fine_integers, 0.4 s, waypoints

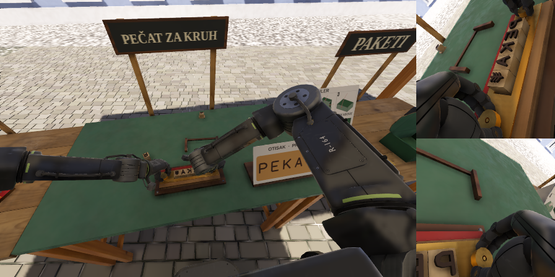R 478 -101 45, -1 1 -100, 71 -70 -1, 19, tips 12 25 104, 20 56 106, 5 58 105, -8 34 50, -17 32 45. L 479 108 46, -1 1 -100, -76 65 1, 19, tips 14 -25 104, 20 -56 105, 5 -58 105, -8 -33 50, -18 -33 45. Base. Camera 133 -12 612, 68 -13 -73, -19 -98 0
47834,-10112,4543,-28833,-12131,72,1918,1153,2542,10395,2025,5604,10551,488,5836,10519,-795,3365,4973,-1743,3247,4516,47873,10790,4602,13058,-28504,-193,1922,1362,-2529,10429,2006,-5645,10496,474,-5777,10458,-777,-3326,5014,-1755,-3298,4528,0,0,0

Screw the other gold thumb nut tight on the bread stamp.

47870,-10281,4641,-27935,-14442,5,2400,1055,2213,10434,1992,5857,10576,491,6103,10558,-797,3367,5100,-1719,3245,4545,48099,10731,4681,15229,-27406,-94,2377,1341,-2215,10476,2022,-5826,10494,471,-6028,10486,-778,-3327,5147,-1755,-3299,4635,-20,4,3
